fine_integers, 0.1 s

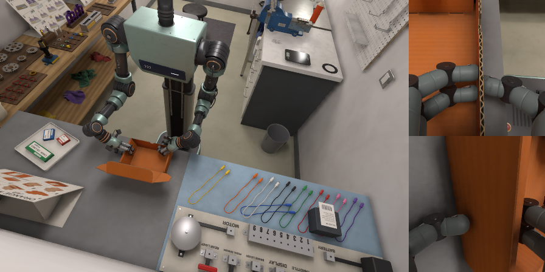R 415 -106 875, -3 62 -78, -5 78 63, 21, tips 0 -15 124, 12 22 131, -12 23 131. L 331 43 895, 5 -75 -66, -100 -4 -3, 0, tips 0 10 129, 12 -5 130, -12 -5 130. Base. Camera 863 343 1914, -56 -7 -83, -27 96 10
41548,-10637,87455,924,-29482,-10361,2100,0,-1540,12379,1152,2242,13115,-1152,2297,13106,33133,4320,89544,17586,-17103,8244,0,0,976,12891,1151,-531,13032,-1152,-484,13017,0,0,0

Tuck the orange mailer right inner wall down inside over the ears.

41540,-10846,87348,750,-28950,-11693,600,0,-675,12152,1151,607,12228,-1151,810,12306,33160,4258,89462,17550,-17151,8202,0,0,-553,11826,1151,785,12200,-1151,818,12189,2,5,2
